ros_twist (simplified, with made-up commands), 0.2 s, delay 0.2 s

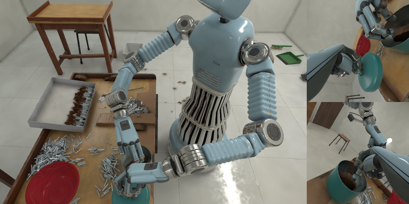R 652 50 92, 8 19 -98, 38 90 21, 34, tips 16 64 127, 25 115 128, 7 115 127, -10 63 72, -21 61 63. L 765 165 138, 47 23 -85, -55 83 -7, 12, tips 16 -74 127, 26 -104 127, 7 -101 126, -9 -65 58, -22 -63 51. Camera 855 366 782, -48 -50 -72, -72 69 0

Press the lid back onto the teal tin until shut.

right_twist: {linear: {x: -0.043, y: -0.146, z: 0.082}, angular: {x: 0.28, y: 0.23, z: -0.22}}
right_gripper: {position: 0.037}
right_thumb: {thumb_x: 0.000, thumb_y: -0.014, thumb_z: 0.003}
right_index: {index_x: 0.000, index_y: 0.016, index_z: 0.000}
right_middle: {middle_x: 0.000, middle_y: 0.013, middle_z: 0.000}
right_ring: {ring_x: 0.000, ring_y: 0.000, ring_z: 0.000}
right_little: {little_x: 0.000, little_y: 0.000, little_z: 0.000}
left_twist: {linear: {x: -0.004, y: -0.002, z: 0.000}, angular: {x: 0.00, y: 0.00, z: 0.00}}
left_gripper: {position: 0.000}
left_thumb: {thumb_x: 0.000, thumb_y: 0.000, thumb_z: 0.000}
left_index: {index_x: 0.000, index_y: 0.000, index_z: 0.000}
left_middle: {middle_x: 0.000, middle_y: 0.000, middle_z: 0.000}
left_ring: {ring_x: 0.000, ring_y: 0.000, ring_z: 0.000}
left_little: {little_x: 0.000, little_y: 0.000, little_z: 0.000}
